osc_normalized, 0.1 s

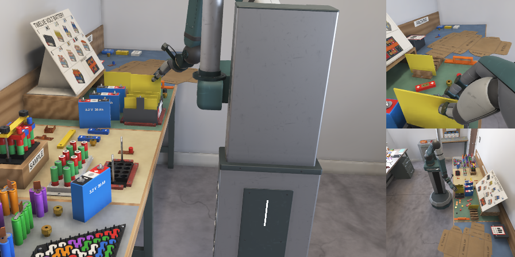R 465 379 965, 6 71 -70, 100 -6 2, 0, tips 15 41 124, 20 53 125, 4 53 125. Base. Camera -1200 186 1431, 93 2 -37, 4 -100 4

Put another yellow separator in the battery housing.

[0.000, 0.001, -0.010, 0.000, 0.000, 0.000, 1.00, 0.000, 0.000, 0.000, 0.000, 0.000, 0.000, 0.000, 0.000, 0.000, 0.000, 0.000, 0.000]
